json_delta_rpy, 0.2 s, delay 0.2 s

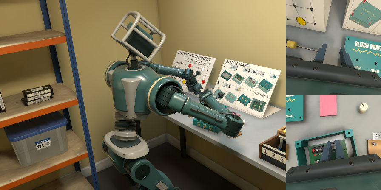R 463 -134 39, 50 10 -86, 20 -98 -1, 13. L 604 179 60, 50 10 -86, 1 -99 -11, 40. Base. Camera -654 -1226 828, 47 80 -37, 84 -53 -9

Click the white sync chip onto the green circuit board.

{"right": {"position": {"x": -0.2, "y": -0.1, "z": 0.4}}}
